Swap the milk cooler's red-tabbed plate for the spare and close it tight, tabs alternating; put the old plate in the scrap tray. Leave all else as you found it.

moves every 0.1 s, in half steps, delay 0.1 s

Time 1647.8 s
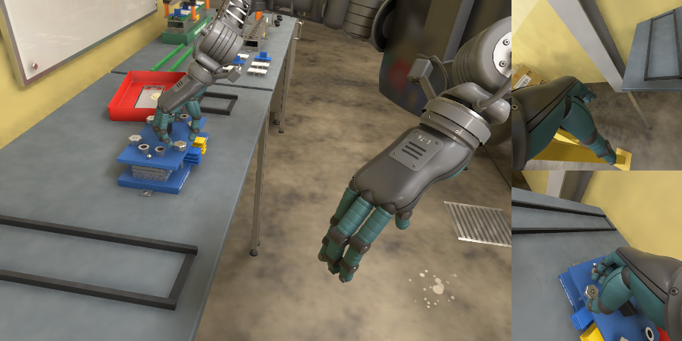C534 R465607439500600501413500451036t515521624i524573625m506572625r490540566e504545540 L539576331501600500585499552096t515512623i521394624m504394625r488393622e633569310

R496498500498422500500
R496498500498424500500
R498500500498426500500
R500504498498440500500
R500514498498468500500
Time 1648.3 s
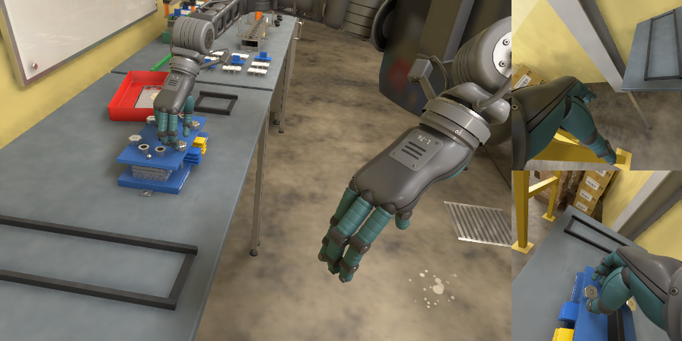C534 R465607439500600501467501406037t515521624i524573626m506573625r490540566e507546544 L539576331501600500585499553096t515512623i521394624m504394625r488393622e634569310

R500520500
R500522502
R500514502
hold
hold
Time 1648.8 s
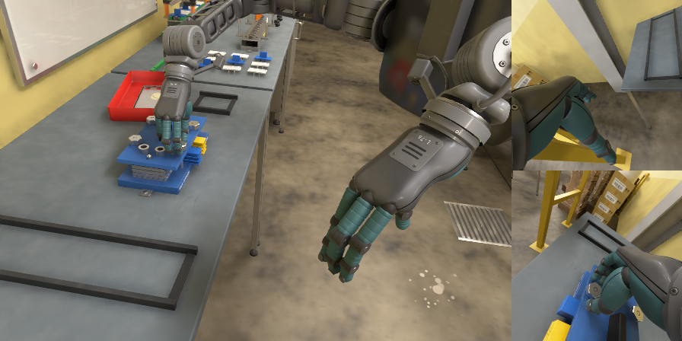C534 R465611439500600500480500402037t515521624i524573626m506573625r490540566e506548543 L539576331501600500585499553096t515512623i521394624m504394625r488393622e633569310

Rt500505500i500494500m500495500
Rt500506500
Ri500494500m500495500
Rt500505500i500494500m500495500
Rt501500500i500494500m500495500
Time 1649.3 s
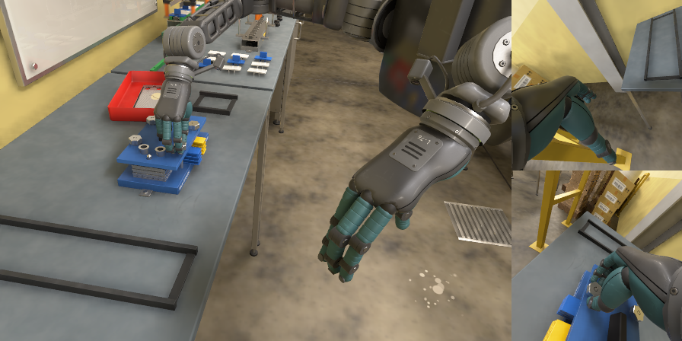C534 R465611439500600500480500402026t515526625i524567626m506568625r490540566e506548543 L539576331501600500585499552096t515512623i521394624m504394625r488393622e633569310

Rt500499500i500499500m500495500
Rt501505499i499496499m500499499
Rt501515497i499493498m500496498r500500498
Rt502520495i499490497m500494497r500500497
Rt501518495
Ri498489497m499492497r500500497
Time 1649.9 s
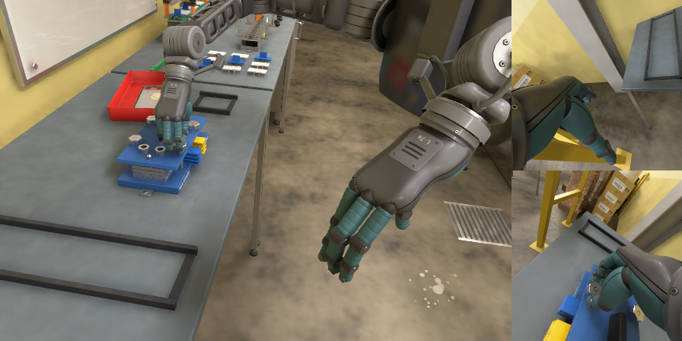C534 R465611439500600500480500402022t515527625i524565626m506565625r490540565e506548543 L539576331501600500585499552096t515512623i521394624m504394625r488393622e633569310

Rr500500497
hold
Rt502517495r500500497
hold
R500500500500502500500t502520494i498488496m500492497r500501497
R498500500500514500500t503528490i498484495m500487495e502492502
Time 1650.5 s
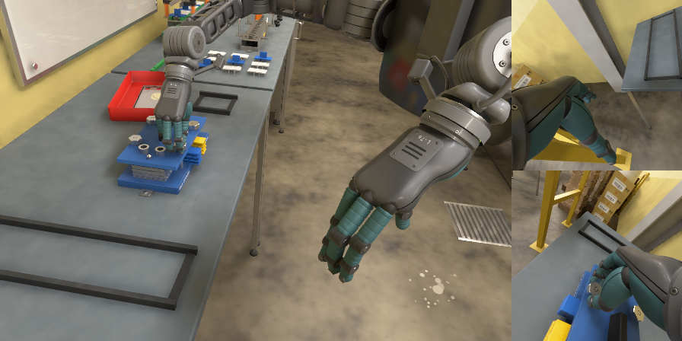C534 R465611439500600500480500402022t515528624i524564626m506565625r490540559e506548543 L539576331501600500585499553096t515512623i521394624m504394625r488393622e633569310

R498502500500530500500t503530489i497483494r500501498
R498502500502546500500t504530488i497483494m500486494r500501498
R498502500502560500500t506533487i497483494m500485494
R498502500502566500500t509536485i497481493m499483493r500501499
R498502502502566500500t513540482i496480492m498480491
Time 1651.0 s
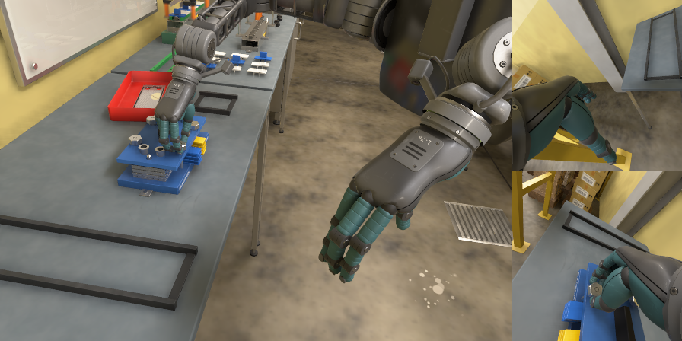C534 R465611439501600500451501413020t509528624i525562625m507565625r490542556e507546544 L539576331501600500585499553096t515512623i521394624m504394625r488393622e634569310

R496504502502566500500t517541480m497478489r500501500
R493504505502562500500t522541480i496484493m497479490e485492480
R491504509502542500500t526542480i496488494m497479489
R486506514504522500500t508538481i497491495m499478489
Rt497521488i497487494m500478489
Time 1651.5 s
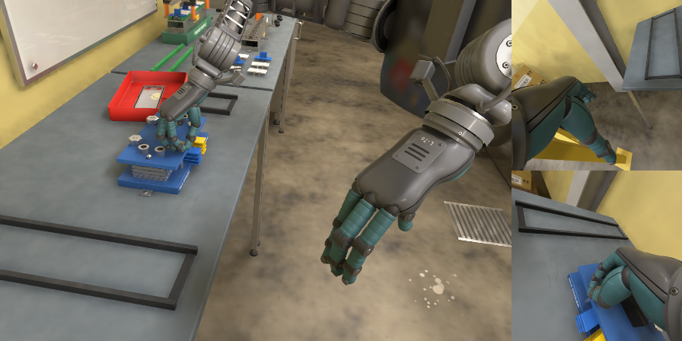C534 R466610436499600497416498446000t523547618i523553623m506564625r490543556e504546540 L539576330501600500585499553096t515512623i521394624m504394625r487393622e634569310

Rt496516491i497482493m500482492
Rt496516491m498483492
Rt494507497i499489496m495488495r500499502
Rt492486504i503502499m499503499r500498506
Rt491470507i504516501m499514501r500498506
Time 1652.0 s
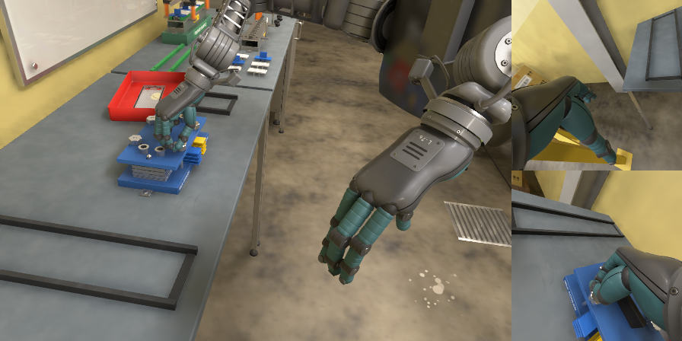C534 R464610436499600498414498449000t525551617i519557624m508559624r490543556e504545539 L539576330500600500585500553096t515512623i521394624m504394625r488393622e633569310

Rt489465508i502517501m500516501r500499506
Rt486459508m500516502r500499505
Rt483463504m500512501
Rt490483500m500511501
Rt500502500m500508501
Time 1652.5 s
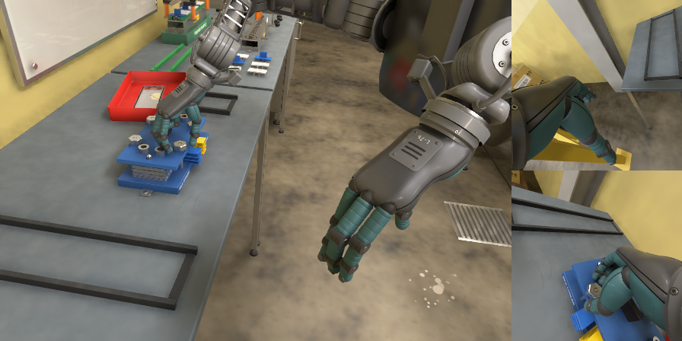C534 R465610439499600499413499450046t514513624i524575626m506574625r490540565e505546540 L539576332501600500585499552096t515512623i521394624m504394625r488393622e633569310

Rt504510501i500501500
Rt504510500
Ri500502500m501505502
Rm502504502
R502498496
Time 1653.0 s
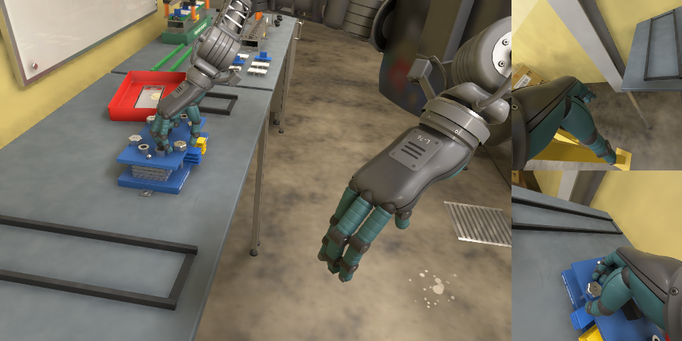C534 R465610439499600499413499450043t515518624i524574625m505577625r490540566e505546540 L539576332501600500585499552096t515512623i521394624m504394625r488393622e633569310

R502490496502498498500m502503501
R500482496i500502500
R498480498502494498500t500502500i500498500m501497500
R498488502500468498500t500504500m499496499
R500494502500436500500t501512498i499493499m499492497r500501498
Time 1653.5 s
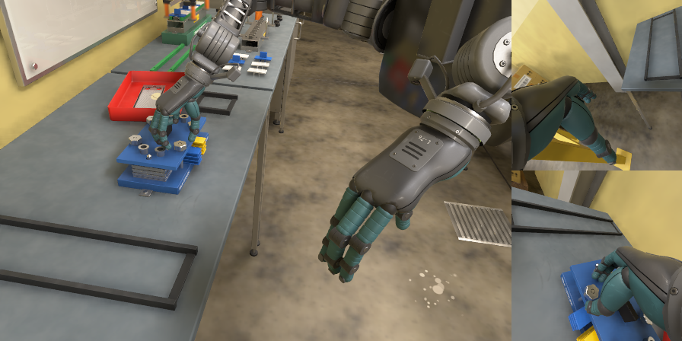C534 R464607439500600500414500449044t515519624i524576625m507579626r490540566e505545541 L539576331501600500585499553096t515512623i521394624m504394625r487393622e633569310

R500498502498422500500t502520496i499489498m499489497r500500497
R500500500498422500500t500501500i500498500m500498500r500500501
R498500498498426500500t499491502i501504501
R498504498498446502500r500500502
R500516500498474500500
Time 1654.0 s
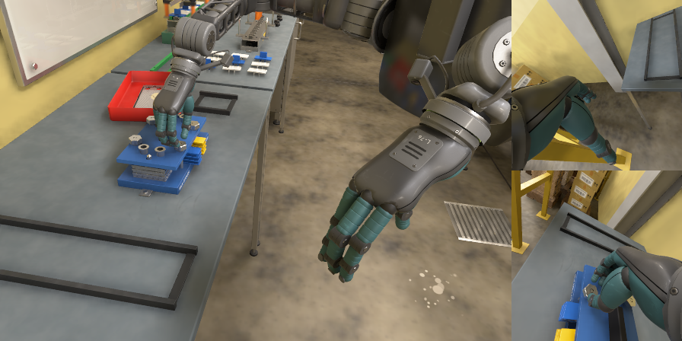C534 R464607439501600501461501408028t515527623i523570625m506571625r490540566e507546544 L539576331501600500585499553096t515512623i521394624m504394625r488393622e633569310

R502522502500492500500t500498500e498500496
R502520500e498496496
R500512500
hold
hold
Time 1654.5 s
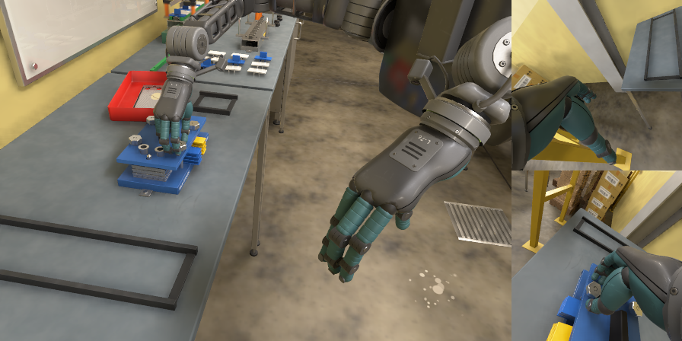C534 R464611439500600500473500404037t515521624i524573625m506573625r490540566e507546543 L539576331501600500585499553096t515512623i521394624m504394625r488393622e633569310

R500500500t500505500i500495500m500495500
hold
Rt500505500i500494500
Rt500504500i500494500m500495500
Rt500504500i500494500m500495500
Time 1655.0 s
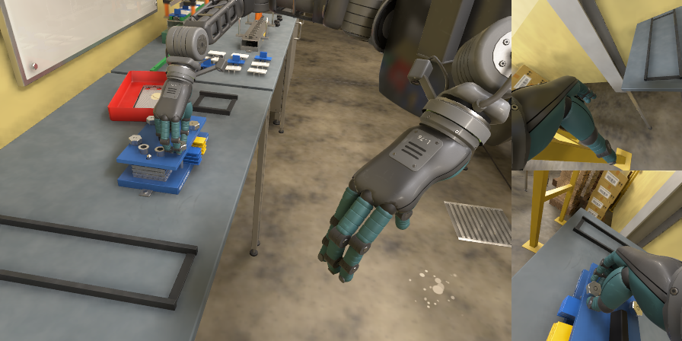C534 R464611439500600500473500404027t515525624i524567626m506568625r490540566e507546543 L539576331501600500585499553096t515512623i521394624m504394625r488393622e633569310

Rt500499500i500499500
Rt501504499i499496499m500499499
Rt501514497i499493498m500496498r500500498
Rt502518495i499491497m500494497r500500497
Rr500500497
Ri498489497m500492498r500500497
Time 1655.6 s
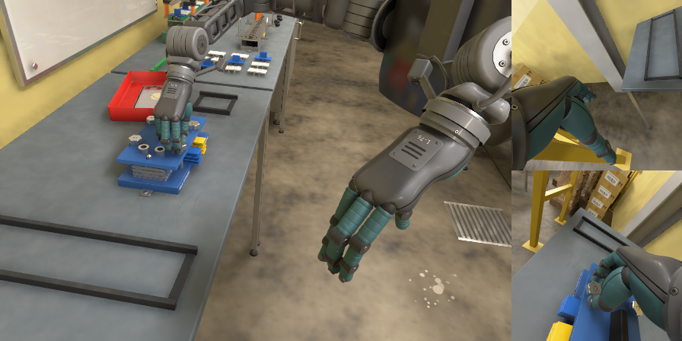C534 R464611439500600500473500404022t515528624i524566626m506565625r490540564e507546543 L539576331501600500585499552096t515512623i521394624m504394625r488393622e633569310

Rt502515496r500500497
hold
Rm499493497r500500497
hold
hold
R500500500500502500500t502516496m500494498r500501498
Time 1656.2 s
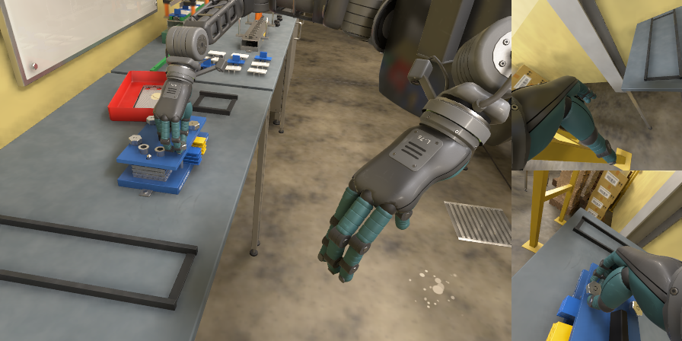C534 R464611439500600500473500404022t515528624i524565626m506564625r490540559e507546543 L539576331501600500585499553096t515512623i521394624m504394625r488393622e633569310

R502498502500516500500t503523493i498487496m500491497
R502498502502532500500t503524492i498486496m500491496r500501498
R502498500502548500500t504526491i498484495m500489495r500501499
R502498500500560500500t505529489i497482494m500487494r500501499
R502500500500566500500t507532487i497482493m499485493r500501499
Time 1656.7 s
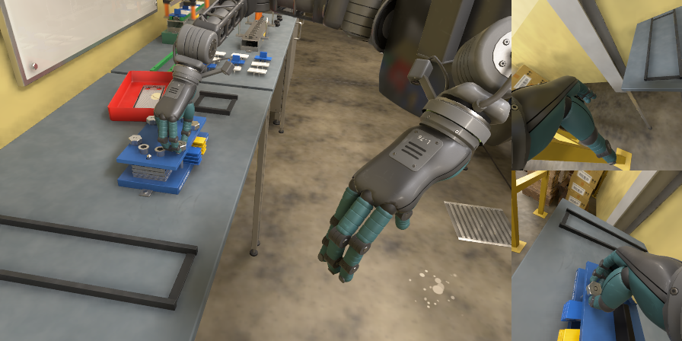C534 R465611439500600501448500414021t511529624i525564626m507564625r490542557e507546544 L539576331501600500585499553096t515512623i521394624m504394625r488393622e633569310

R500500500502568498500t511533486i496482493m498484493r500501499
R498502500502566498500t513534486i496484494m497483492
R496504502502558498500t514533486e481490472
R498502502502536498500
R498500500
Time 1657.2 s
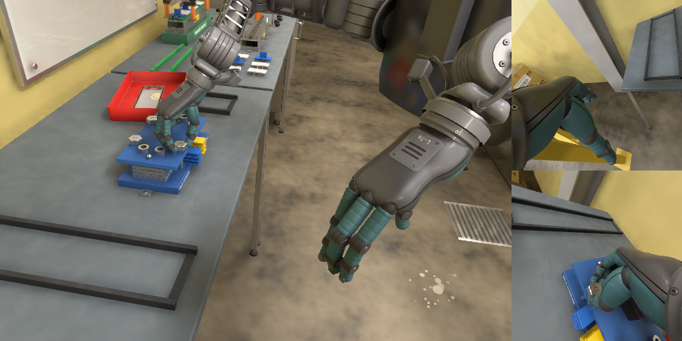C534 R465610439500600499412499453021t516529624i524564626m506564625r490543556e504546540 L539576331501600500585499552096t515512623i521394624m504394625r488393622e633569310

Rt505533486i497481493
R500500498500502500500
Rt502533486
hold
R500500498500496500500t501532487i498482494m500486494
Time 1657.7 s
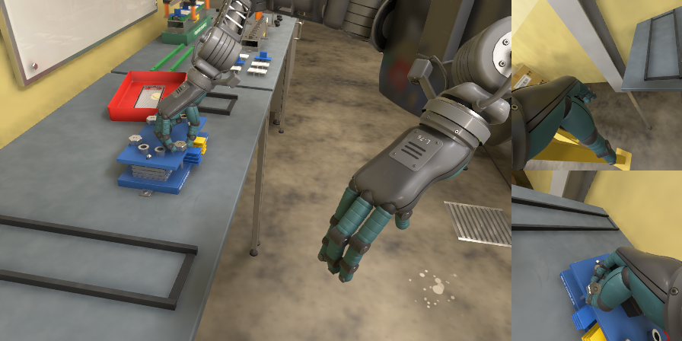C534 R465610439500600500410500457020t518529624i523564626m506564625r490543556e504545539 L539576331501600500585499552096t515512623i521394624m504394625r488393622e633569310

R500500500500484500500t500529488i498484494m500487494
R500500500500470500500t500527490i498485495m500488495
R498500500500464500500t500526491m500488495
R498500502500464500500t500519494i499489497m500491497
R498500502498478500500t500507498i500496499m500497499
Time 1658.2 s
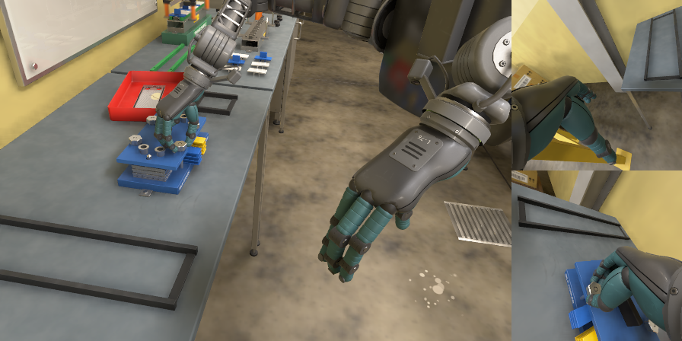C534 R465611439500600500421500438021t517528624i523564626m506564625r490543556e505546542 L539576331501600500585499552096t515512623i521394624m504394625r488393622e633569310

Rt500499500i500501500m500501500
Rt499497500i499503500m500504500
Rt499496500i499505500m500506500
Rt498493500i499508500m500511500r500498504
Ri500506499m501512500r500499505
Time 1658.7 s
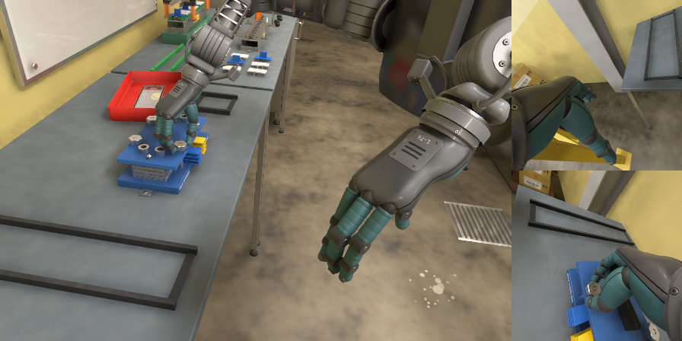C534 R464610439500600499425499433028t517524624i523569626m506565625r490543556e507546543 L539576331501600500585499552096t515512623i521394624m504394625r488393622e633569310

Rt498497500i500503500m501513501r500499505
Rt499500500i501500500m501512502r500499506
Rm501510502r500499505
R500504498502494498500i500499500m501510502r500499504
R500504496502468498500m501511502
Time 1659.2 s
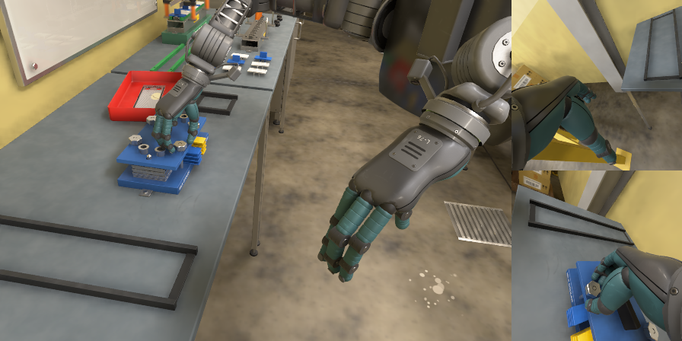C534 R465610440500600499426499433037t515520624i524573626m506571624r490541564e507546543 L539576332501600500585499552096t515512623i521394624m504394625r488393622e633569310

R500504496500442498500t500503500i500496500m501507502r500500501
R501504494498450500500t500505500i500494500m501500502
R503506492500476500500t500505500i500494500m501499502
Rt500505500i500494500m500498501
Rt499504500i500494500m500496501
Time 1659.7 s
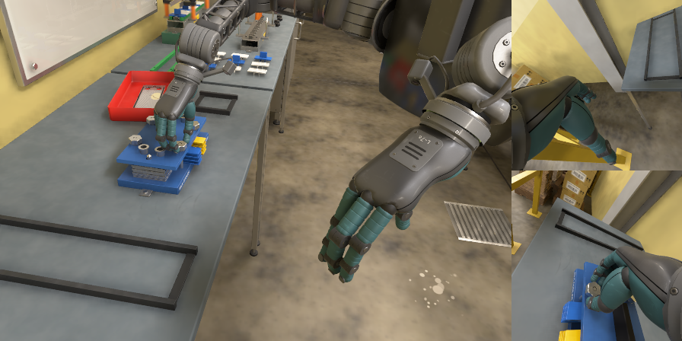C534 R465610439499600500450499414028t516525624i524567626m507569625r490540566e508547545 L539576331501600500585499553096t515512623i521394624m504394625r488393622e633569310

R500502502500500498500t499500500i500494500m500496501
Ri500499499m500495500
Rm500494500
Rt500504499i499495499m500498499
R500502502t501513497i499490498m499495497r500500499
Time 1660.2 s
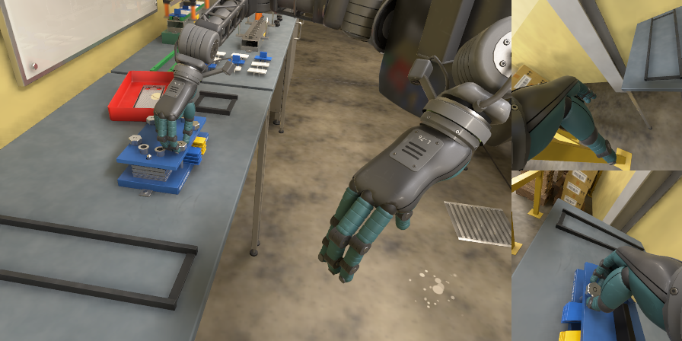C534 R464610439500600499450499414025t515525625i524566626m507564626r490541566e508547544 L539576331501600500585499553096t515512623i521394624m504394625r488393622e633569310

Rt502521494i498486496m499491495r500500497
Rt502524492i498485495m499489495
Rt502523493r500500497
Rr500500497
hold
Rm500490496r500500497
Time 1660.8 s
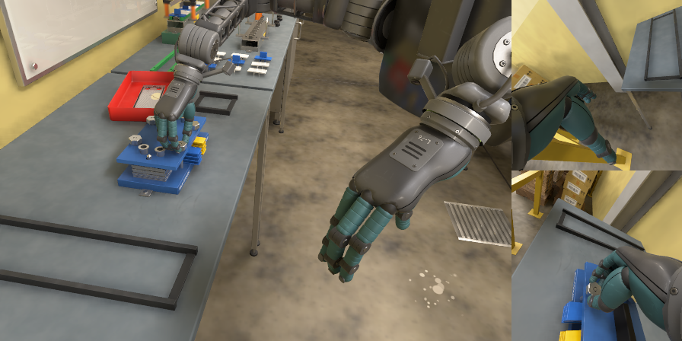C534 R465610439500600499450500414021t515528624i525564626m506564625r490541562e508547544 L539576331501600500585499552096t515512623i521394624m504394625r488393622e633569310

hold
Rt503522493r500501497
Rt503523492i496485495
R500502502502510500500t504532487i495480493m499485494r500501498
R500506502502526500500t504533486i496479492r500501498
R498506500502544500500m499484493e493492489
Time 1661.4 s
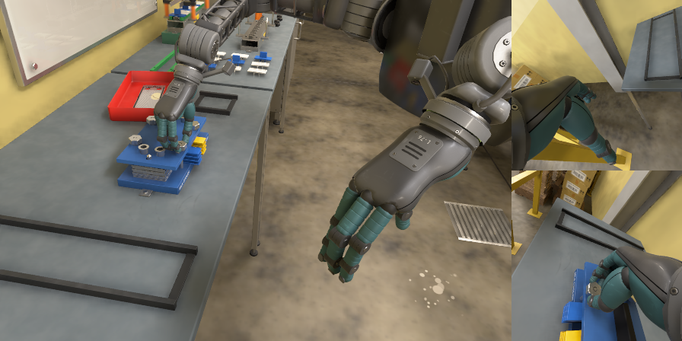C534 R465610439500600500447500415021t515528624i524564626m507564625r490542557e507547544 L539576331501600500585499553096t515512623i521394624m504394625r488393622e633569310

R498506502502558498500t506534486m499485494r500501499
R498508502502566498500
R500508500502568498500
R500506500502566500500
R500506500502562500500
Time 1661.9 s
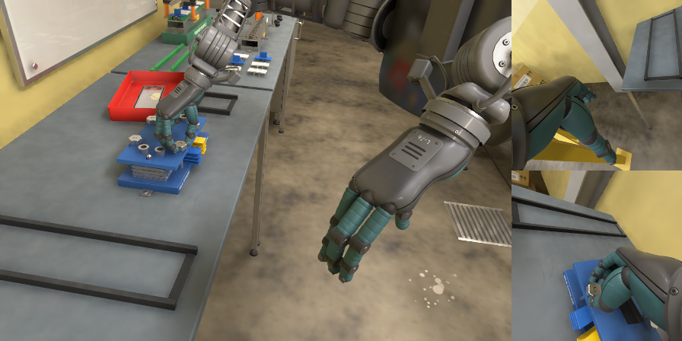C534 R464610439500600499413500451020t513527624i526561625m507563625r490543556e504546540 L539576331501600500585499553096t515512623i521394624m504394625r488393622e633569310

R500506500502542500500t509535486
R500506500502520500500
hold
hold
R500506500500484498500
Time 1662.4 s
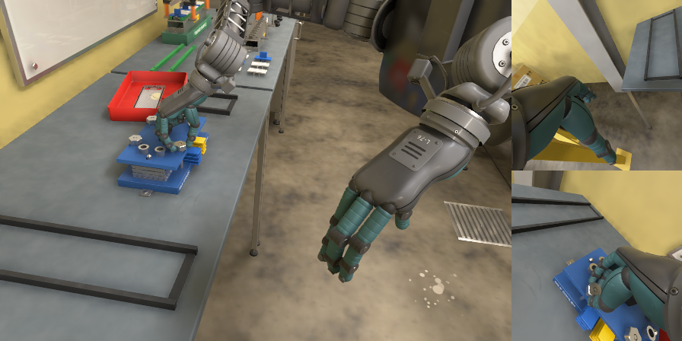C534 R464610439500600500402500480020t514527624i526561625m507563625r490543556e501545534 L539576331501600500585499552096t515512623i521394624m504394625r488393622e633569310

R500506500500468498500t508532487i494483493m498488495e512498519
R500504502500462500500t508530489i495484494m498489496
R500504502500464500500t504523493i496488496m499493497
R500506502498476500500t500508498i500495498m501498499
Rt497499500i501500500m501502500
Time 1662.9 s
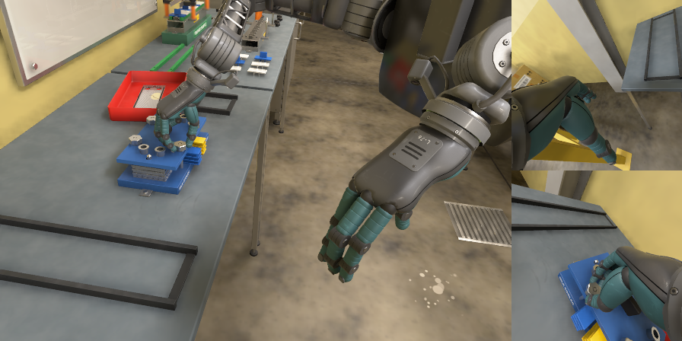C534 R464610439500600500410500457020t518527625i525563626m505561624r490543556e503545539 L539576331501600500585499553096t515512623i521394624m504394625r488393622e633569310

Rt497497500i502502500m501504501
Rt497496500i501504500m501506501
Rt498493499i500510499m501511500r500498504
Ri500512500m500508500r500497506
Rt499498500i499511500m499507500r500497507
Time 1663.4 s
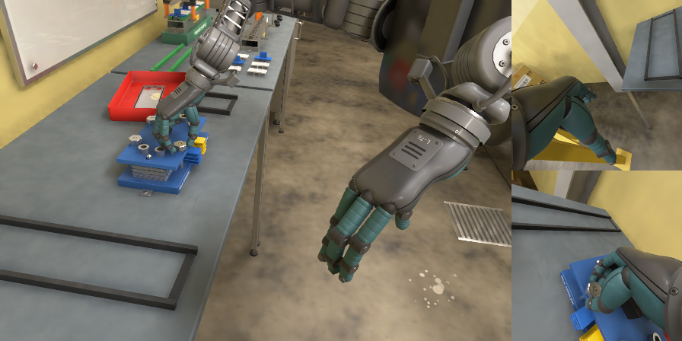C534 R464611439500600499412500453031t516521625i526567625m507568625r490542556e504546540 L539576331501600500585499553096t515512623i521394624m504394625r488393622e633569310

R500500498t500501500i497507500m499505501r500499506
R498500498500492500500t500502500i497506500r500500504
R496500498500484500500t500506500i498499501m500498501r500501503
R496500498500488500500i500498501m501497501
Ri500497500m501496500
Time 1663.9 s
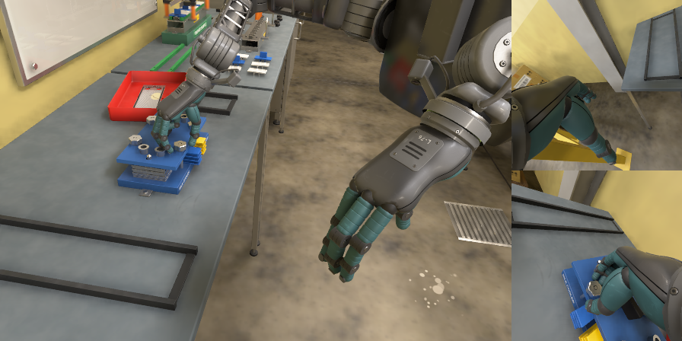C534 R465611440500600500414500448037t515521624i523573625m505572625r490540565e505546541 L539576331501600500585499552096t515512623i521394624m504394625r488393622e633569310

Rt500504500i501495500m501495500
Rt500504500i500495500m501495500
Rt500499500m501496500
Ri500495500m500495500
Ri500495500m500495500
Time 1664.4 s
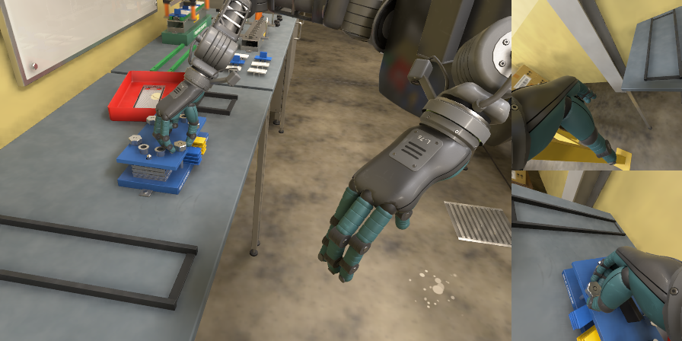C534 R464611439500600500415500447026t514525624i524567625m507565625r490540566e505546541 L539576331501600500585499553096t515512623i521394624m504394625r488393622e633569310

Ri500495500m499500500
Rt501506499i500498499m500498499
Rt502515497i499495498m500495498r500500498
Rt502523494i498491497m500491496r500500497
Rt502519495
Rt502519495i498489497m499490496r500500497
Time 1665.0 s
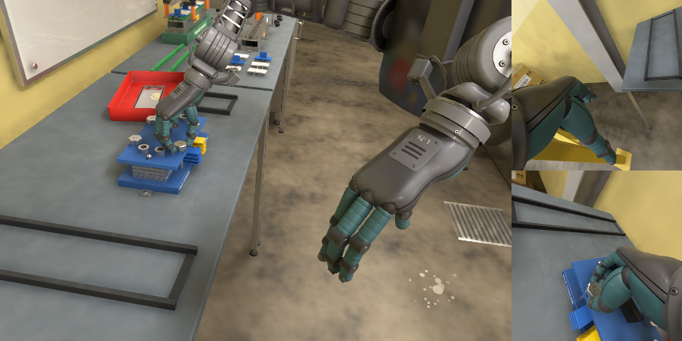C534 R464611439500600500415500447022t514526624i524565625m506562625r490541564e505546541 L539576331501600500585499552096t515512623i521394624m504394625r488393622e633569310

Rr500500497
Rt503519495
Ri499489497m500492497r500500497
hold
hold
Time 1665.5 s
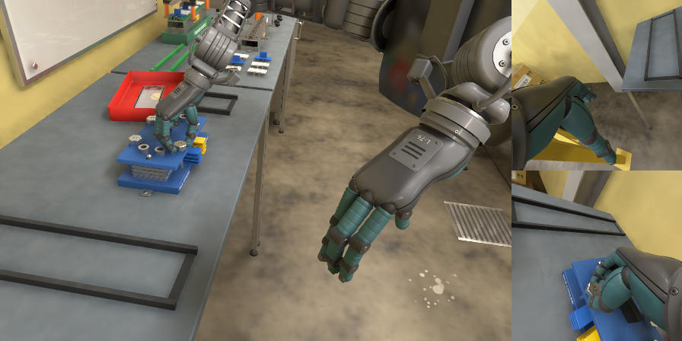C534 R464611439500600500415500447021t514526624i523564625m506561625r490541560e505546541 L539576331501600500585499553096t515512623i521394624m504394625r488393622e633569310

R502500500502514500500t504527491i498485495m500488495r500501498
R504500500502532500500t504529489m500487494r500501498
R504500498500550500500i497484494
R502502498500560500500t506532488i496482494m499485493r500501499e475490457
R502500496502566500500t509532487i496482493m498483492r500501499
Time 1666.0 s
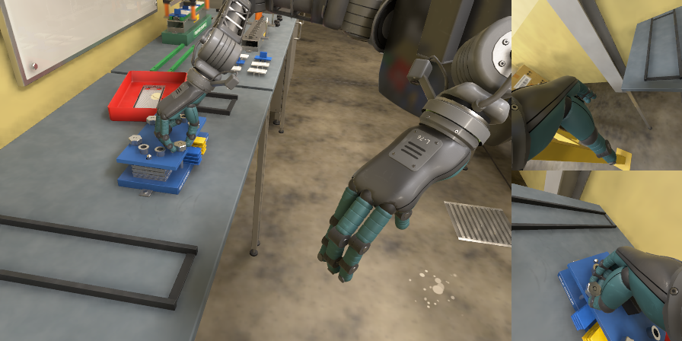C534 R464611439500600500406500465020t511528624i525564625m507562625r490542557e503546537 L539576331501600500585499553096t515512623i521394624m504394625r488393622e633569310

R500500498502568500500
R500500500502564500500t514533487r500501499
R498500502502556500500t516533487i497485494m500481491
R500500496500534500500i497483494m500485493
R499500494500514500500
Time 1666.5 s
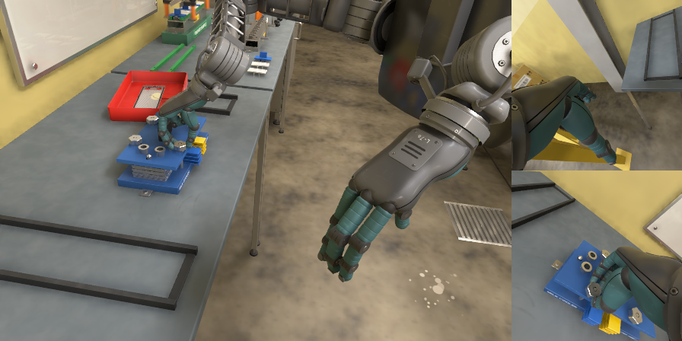C534 R464611439500600500402500521017t507529623i524562625m505559624r490543556e496544524 L539576332501600500585499552096t515512623i521394624m504394625r488393622e633570310

Rt518533487
hold
Rt519533486i495482493m501488494
R499500494500498500500t519531487i495484493m501490494
R499500494500484498500t519528489i495485494m501491495
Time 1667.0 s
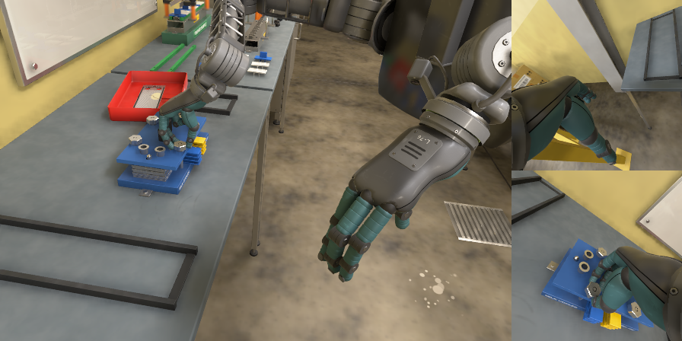C534 R464611440500600500404500527016t508529623i525562625m505558624r490543556e495544522 L539576332501600500585499552096t515512623i521394624m504394625r488393622e633570310

R499500492498470498500t519527490i497485495m500493497
R499500492498462500500t517525491i498486495m500495498
R499500490498462500500t511519494i499489497m500497499
R499500488498474498500t501507499i499496499m500501500
R499500488498488498500t496499500i500500499m500503501
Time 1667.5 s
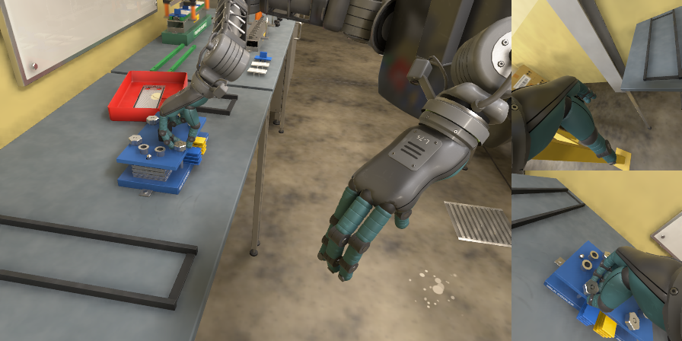C534 R465611441500600501400500502016t516528624i523565626m505554622r490543556e498545529 L539576332501600500585499552096t515512623i521394624m504394625r488393622e633570310

Rt496497500i500502500m500505501
R501502490t499496499i500504499m500506500
Rt502491499i500511500m501516501r500498504
Rt504492500i500512500m501518501r500499505
Rt503496501i500511501m501515502r500499506
